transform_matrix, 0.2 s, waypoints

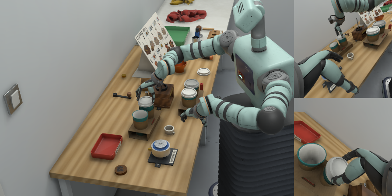R 546 -158 141, 7 10 -99, 83 -56 0, 65, tips 13 4 105, 17 82 106, 4 82 105. L 388 116 161, -24 -24 -94, -71 71 0, 81, tips 12 11 103, 18 -89 104, 3 -90 105. Base. Camera 826 1443 1182, -15 -83 -54, -97 21 -6
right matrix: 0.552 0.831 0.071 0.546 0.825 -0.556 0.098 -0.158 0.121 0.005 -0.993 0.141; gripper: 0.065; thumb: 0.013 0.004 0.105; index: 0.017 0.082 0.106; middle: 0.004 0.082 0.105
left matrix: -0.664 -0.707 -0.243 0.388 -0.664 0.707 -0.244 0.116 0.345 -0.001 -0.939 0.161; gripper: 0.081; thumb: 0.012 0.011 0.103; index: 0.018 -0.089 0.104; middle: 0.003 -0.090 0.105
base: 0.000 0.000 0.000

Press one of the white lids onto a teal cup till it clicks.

right matrix: 0.552 0.830 0.071 0.545 0.825 -0.557 0.099 -0.158 0.122 0.004 -0.992 0.146; gripper: 0.050; thumb: 0.014 0.017 0.105; index: 0.017 0.079 0.107; middle: 0.004 0.074 0.105
left matrix: -0.653 -0.717 -0.243 0.386 -0.673 0.697 -0.248 0.116 0.347 0.001 -0.938 0.161; thumb: 0.013 0.011 0.103; index: 0.018 -0.090 0.104
base: 0.000 -0.001 0.001
